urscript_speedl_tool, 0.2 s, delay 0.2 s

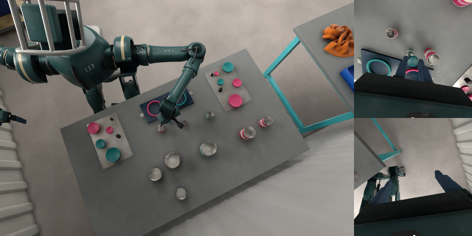R -823 978 235, 0 100 0, -100 0 -9, 110. L -38 1050 267, 1 100 0, -86 1 -51, 28. Base. Camera 1146, 0 97 26, 100 0 0

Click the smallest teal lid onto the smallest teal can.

speedl(in_tool([0.000, 0.000, 0.000, 0.00, 0.00, 0.00]), a=5) # right
rq_move(0) # right
speedl(in_tool([-0.010, -0.016, 0.054, 0.00, 0.00, 0.00]), a=5) # left
rq_move(254) # left
set_base([0.000, 0.000, 0.00])
